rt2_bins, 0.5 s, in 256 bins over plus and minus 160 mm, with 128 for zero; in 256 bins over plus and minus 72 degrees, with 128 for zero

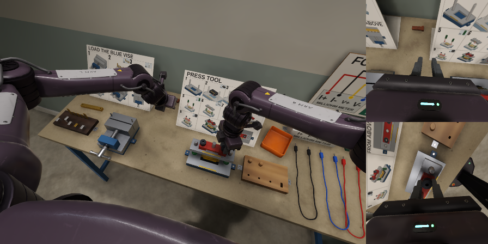R 500 -27 999, -1 0 -100, -87 -49 0, 25. L 615 261 1042, 54 0 -84, 0 -100 0, 23. Base. Camera 127 26 1616, 57 19 -80, 32 -95 0

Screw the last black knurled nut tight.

0 128 128 128 128 128 24 255 128 128 128 128 128 128 201 128 128 128
